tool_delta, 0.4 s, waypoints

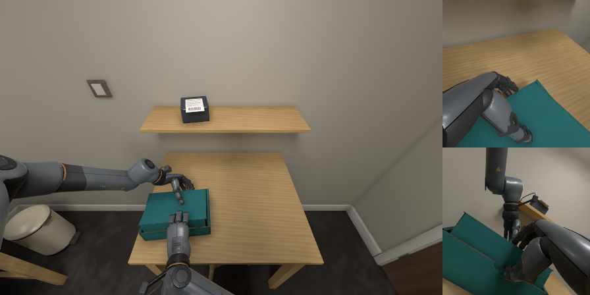R -160 624 259, -13 76 64, -6 -65 76, 49, tips 17 14 123, 27 80 124, 6 80 124, -16 80 121. L -153 642 405, 51 74 -43, -18 -40 -90, 83, tips 16 3 124, 28 -96 125, 6 -96 124, -17 -96 121. Base. Head 0 42. Camera 1521, 0 67 74, 100 0 0

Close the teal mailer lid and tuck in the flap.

R499483516500500500499t500500500i500500500m500499500r500500500 L498501503500500500498t501499500i500501500m500501500r500500500 B500500500 E499500
